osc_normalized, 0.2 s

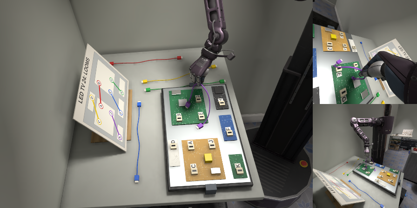R 307 -387 209, 0 0 -100, 96 -27 0, 0, tips 15 36 106, 14 44 106, 5 37 59, -8 34 53, -18 33 48. Base. Camera 1019 -71 1040, -50 -38 -78, -55 83 -6

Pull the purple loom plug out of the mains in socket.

[0.050, 0.027, -0.049, -0.029, 0.013, -0.039, 1.00, 0.000, 0.000, 0.000, 0.000, 0.000, 0.000, 0.000, 0.000, 0.000, 0.000, 0.000, 0.000, 0.000, 0.000, 0.000, 0.000, 0.000, 0.000]
